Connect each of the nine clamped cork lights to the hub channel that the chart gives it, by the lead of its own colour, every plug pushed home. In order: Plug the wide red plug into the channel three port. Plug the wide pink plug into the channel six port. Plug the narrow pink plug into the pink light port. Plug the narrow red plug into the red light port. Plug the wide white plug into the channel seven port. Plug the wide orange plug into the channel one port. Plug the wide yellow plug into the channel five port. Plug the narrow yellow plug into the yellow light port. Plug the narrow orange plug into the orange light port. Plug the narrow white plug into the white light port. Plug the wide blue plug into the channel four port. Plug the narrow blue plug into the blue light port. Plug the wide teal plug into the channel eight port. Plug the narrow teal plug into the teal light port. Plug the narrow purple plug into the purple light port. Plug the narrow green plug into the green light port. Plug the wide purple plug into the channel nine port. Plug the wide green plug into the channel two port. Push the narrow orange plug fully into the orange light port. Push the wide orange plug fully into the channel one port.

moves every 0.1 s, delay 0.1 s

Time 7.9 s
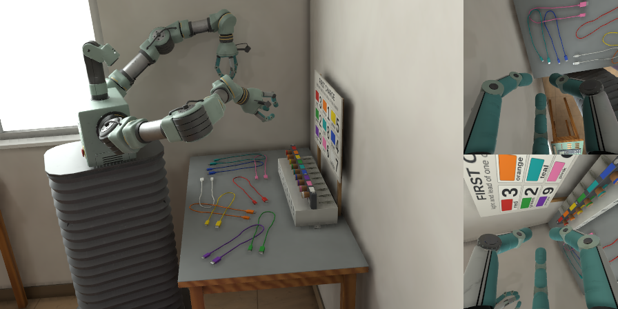C523 R528637660564559549432574499030t500477646i520511647m480511647e465605566 L490622763500600500537500407030t500523647i520489647m480489647e421578758

R485536468469492508500e502496505
R485528474475492508500
R487520480480493507500
R490512487487495505500
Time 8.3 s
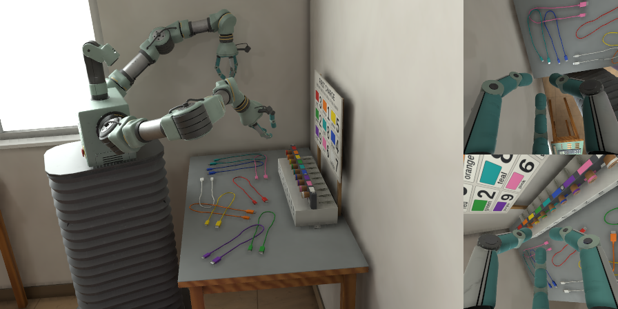C523 R523649650554578531428562470030t500477646i520511647m480511647e465604566 L490622763500600500537500407030t500523647i520489647m480489647e421578758

R494506493492497503500
hold
hold
hold
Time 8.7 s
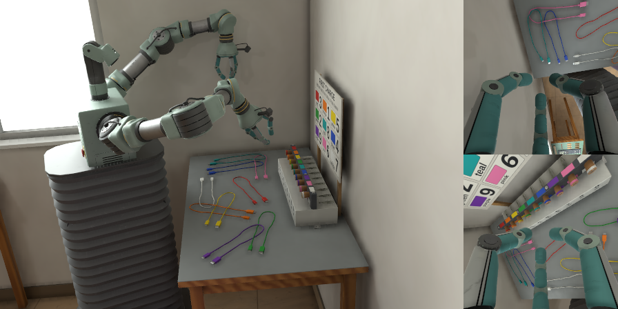C523 R521652647550583526427556462030t500477646i520511647m480511647e465603567 L490622763500600500537500407030t500523647i520489647m480489647e421578758

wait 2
R500501501500502501500
R502506501499506503500
R505512502498510506500
R508518503497514508500e516499524
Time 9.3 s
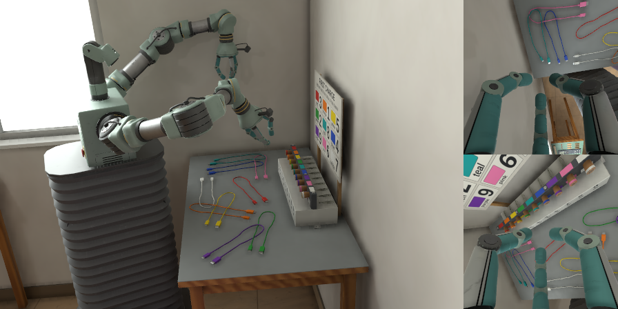C523 R522653647549584524425555464030t500477646i520511647m480511647e466603569 L490622763500600500537500407030t500523647i520489647m480489647e421578758

R510524504496519509500e520500530
R511529505496523510500e523502537
R511534506494527510500e525502544
R511538508493531509500e527505552
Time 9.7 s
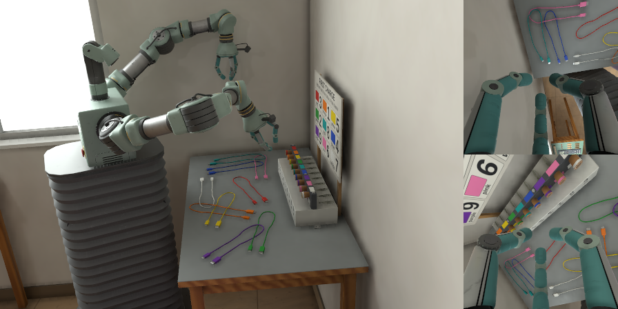C523 R525661648544589511413545479030t500477646i520511647m480511647e472603578 L490622763500600500537500407030t500523647i520489647m480489647e421578758

R510541509491534508500e527508557
R509543511490536506500e527512564
R506545513489538503500e525516569
R503545516488538500500e523522573
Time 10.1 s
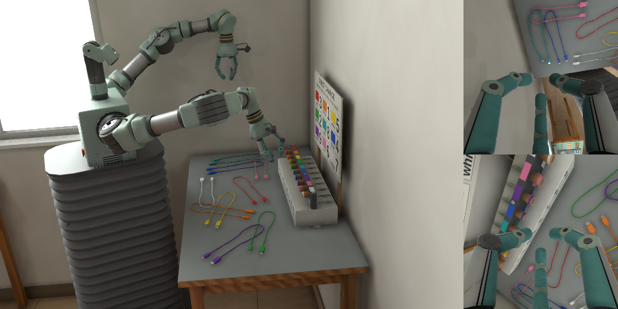C523 R529675649535593488407536508030t500477646i520511647m480511647e481605596 L490622763500600500537500407030t500523647i520489647m480489647e421578758

R499545518487538497500e519527575
R496544520487537493500e515532576
R492542522487536490500e510536576
R489540524488534487500e504536574
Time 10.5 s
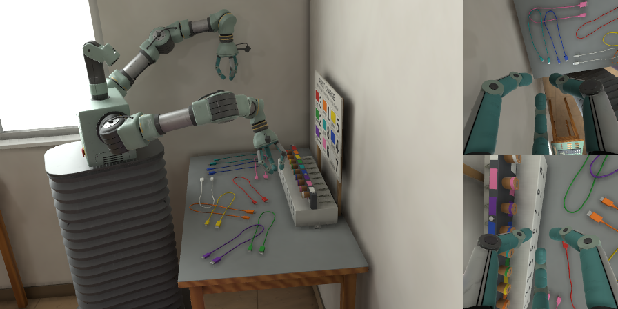C523 R529689654527588462418542539030t500477646i520511647m480511647e486613619 L490622763500600500537500407030t500523647i520489647m480489647e420578758

R485537527488531485500e499540572
R483534528489528483500e494540568
R481531528490524483500e490539562
R480528527492521483500e488538557
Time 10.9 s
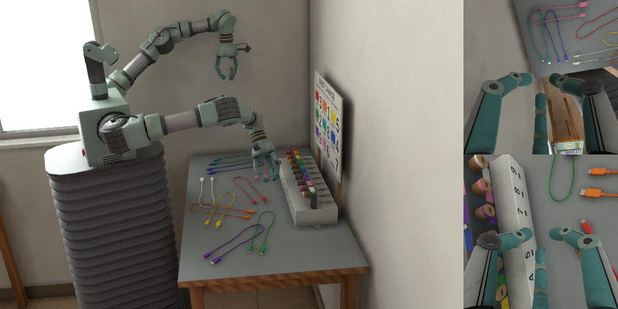C523 R525701662524578442443559557030t500477646i520511647m480511647e485624640 L490622763500600500537500407030t500523647i520489647m480489647e420578758

R480524525493518483500e485534551
R480520523495515484500e485531543
R482516520496512486500e486529537
R484512517497509489500
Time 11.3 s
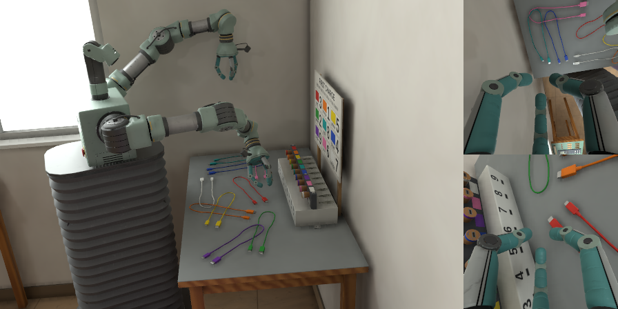C523 R519709670524569432466572560030t500477646i520511647m480511647e481633654 L490622763500600500537500407030t500523647i520489647m480489647e420578758

R487509513498506491500
R491505508498504494500
hold
hold
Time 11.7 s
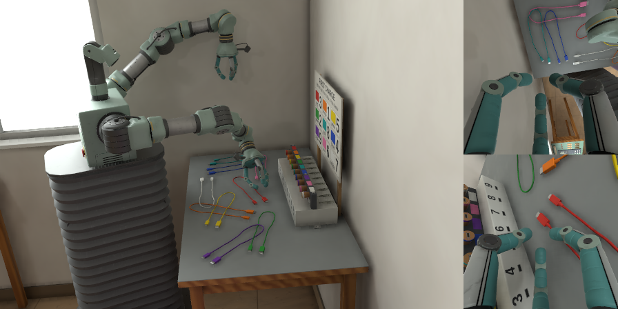C523 R516712674526564428477577560030t500477646i520511647m480511647e478637660 L490622763500600500537500407030t500523647i520489647m480489647e421578757

hold
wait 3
R499498498
hold
hold
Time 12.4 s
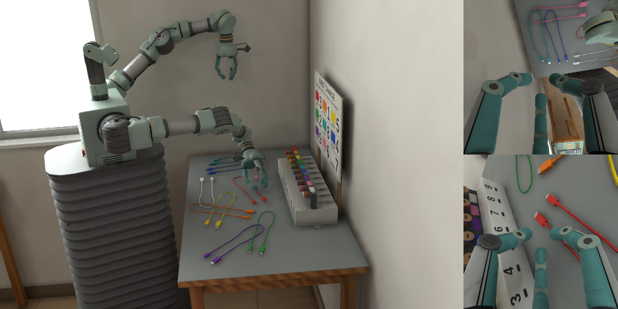C523 R516712674526564428478577560030t500477646i520511647m480511647e478637660 L490622763500600500537500407030t500523647i520489647m480489647e421578757

hold
R495499488498500506500
R492500478496500512500
R488500469494500517500
R487501466493500520500
